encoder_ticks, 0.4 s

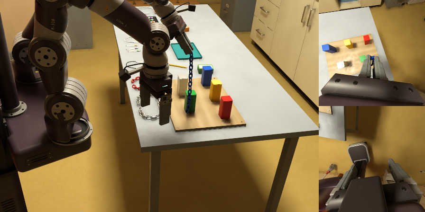R joints 29 -9 7 128 0 54 -29, 276 -308 1108, 0 0 -100, 0 -100 0, 94. L joints -15 37 -5 85 29 37 129, 596 -27 1114, 38 -41 -83, -73 -68 0, 12. Torso joints 722. Base. Camera -185 -1045 1706, 45 70 -56, 85 -53 3
2376,1948,2126,3500,2048,2666,1719,94,1874,2466,1992,3010,2380,2472,3517,12,722,0,0,2048

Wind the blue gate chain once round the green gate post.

2377,1949,2126,3499,2048,2666,1719,94,1866,2469,1998,3017,2367,2437,3552,0,722,0,0,2048
